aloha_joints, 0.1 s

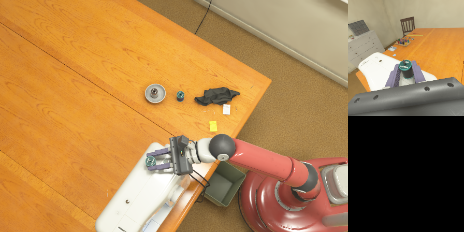R joints -2 15 -30 51 33 49 157, 676 -137 319, 94 -6 -34, -6 -100 0, 31. Torso joints 180. Camera 666 105 1453, -7 -31 -95, -98 19 1
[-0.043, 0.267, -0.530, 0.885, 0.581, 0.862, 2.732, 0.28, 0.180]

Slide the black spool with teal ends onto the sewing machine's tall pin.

[-0.054, 0.262, -0.535, 0.894, 0.566, 0.854, 2.743, 0.45, 0.180]
